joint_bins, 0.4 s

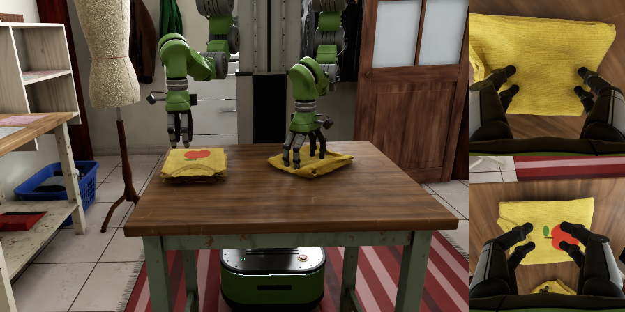R joints 15 -32 82 59 125 141 -69, 433 -291 876, 0 0 -100, -100 0 0, 42, tips 18 -29 146, 18 29 147, -18 29 147, -18 -29 146. L joints -21 -22 55 73 127 137 -79, 415 73 803, -2 2 -100, 67 -75 -3, 99, tips 18 57 147, 18 -58 147, -18 -58 146, -18 58 147. Torso joints 691. Base. Camera 1450 -104 1182, -94 -3 -33, -2 100 -3

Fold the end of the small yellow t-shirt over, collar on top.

128 128 128 128 128 128 128 85 128 128 128 128 128 128 128 128 128 128 128 128 121 127 125 134 127 131 151 200 128 128 128 128 128 128 128 128 128 128 127 127 128 128 128 128
